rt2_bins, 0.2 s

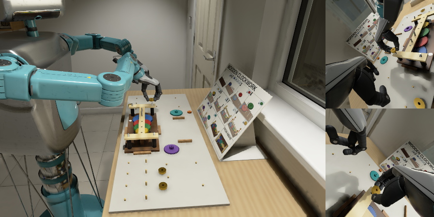R 485 137 114, 1 0 -100, 98 18 1, 19, tips 15 28 124, 24 63 125, 7 61 125. L 435 272 135, 0 0 -100, -91 42 0, 22, tips 16 -21 107, 17 -73 108, 6 -43 74. Base. Camera 480 -863 564, 5 89 -45, 100 -6 -1

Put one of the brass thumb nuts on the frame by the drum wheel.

0 128 128 128 128 128 128 244 128 128 128 128 128 128 128 128 128 128 128 128 128 128 128 197 128 128 128 128 128 128 128 128 128 128 128 128
